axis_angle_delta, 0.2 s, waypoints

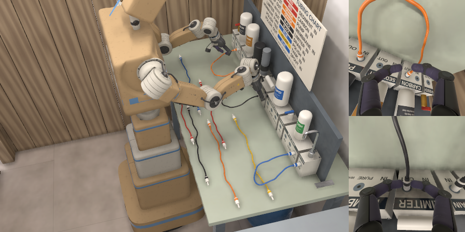R 564 -137 63, 33 -3 -94, 9 100 0, 14, tips 0 -16 129, 0 15 131. L 504 203 102, 42 6 -90, -43 89 -14, 17, tips 0 17 130, 0 -17 131. Base. Camera -135 -1323 1428, 14 66 -74, 96 -28 -7

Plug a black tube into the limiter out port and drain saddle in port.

right position: 0.0 0.0 0.0; gripper: 1.6; thumb: 0.0 -0.1 0.0; index: 0.0 0.1 0.0
left position: 0.0 0.0 0.0; thumb: 0.0 0.0 0.0; index: 0.0 0.0 0.0
